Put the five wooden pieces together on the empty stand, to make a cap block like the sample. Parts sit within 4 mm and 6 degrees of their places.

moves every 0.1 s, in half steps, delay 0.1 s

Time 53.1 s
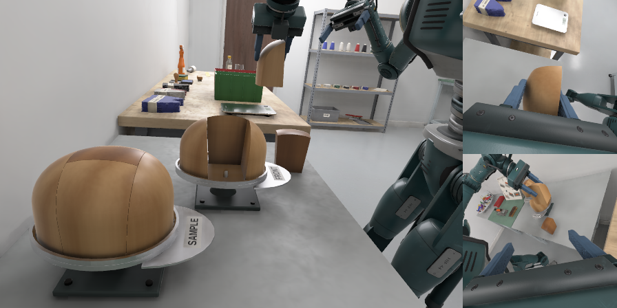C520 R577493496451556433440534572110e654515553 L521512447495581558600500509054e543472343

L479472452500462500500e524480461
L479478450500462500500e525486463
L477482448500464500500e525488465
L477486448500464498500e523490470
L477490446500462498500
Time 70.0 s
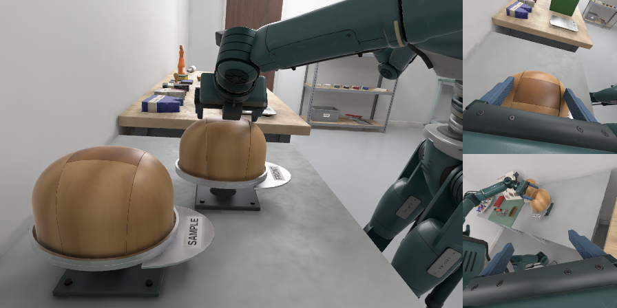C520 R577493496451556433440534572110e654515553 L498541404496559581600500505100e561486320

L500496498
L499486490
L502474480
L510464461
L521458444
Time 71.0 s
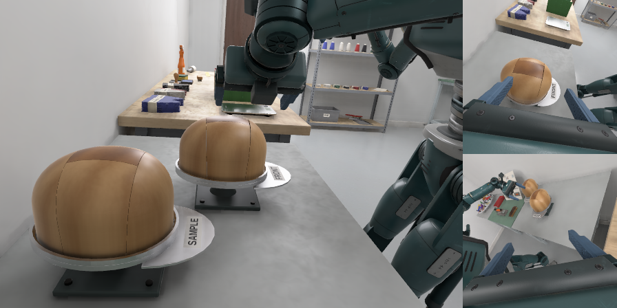C520 R577493496451556433440534572110e654515553 L509529381495559581600501505104e577479308

L548482431
L535486448
L523492466
L511498485
L504500496
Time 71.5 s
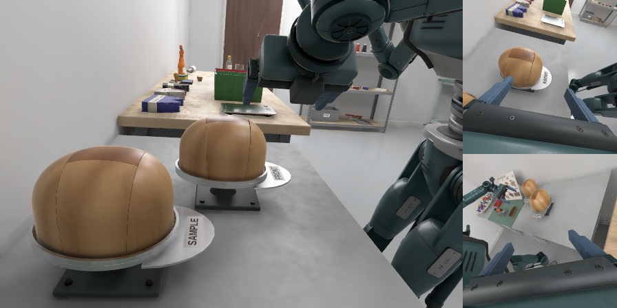C520 R577493496451556433440534572110e654515553 L519525366496559581600501505104e592474302

hold
hold
hold
hold
hold
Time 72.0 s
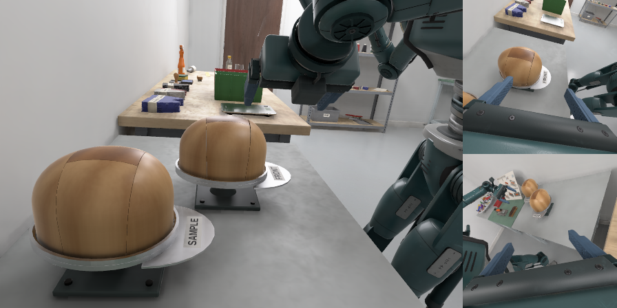C520 R577493496451556433440534572110e654515553 L519525366496559581600501505104e592474302

hold
hold
hold
hold
hold
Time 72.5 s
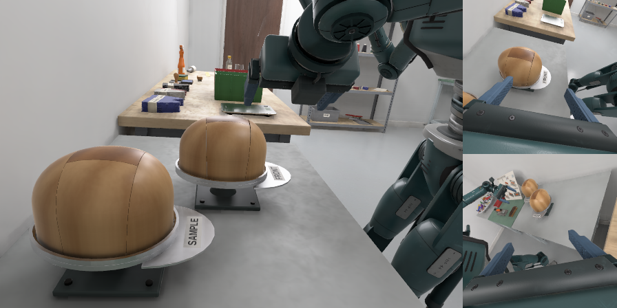C520 R577493496451556433440534572110e654515553 L519525366496559581600501505104e592474302

done
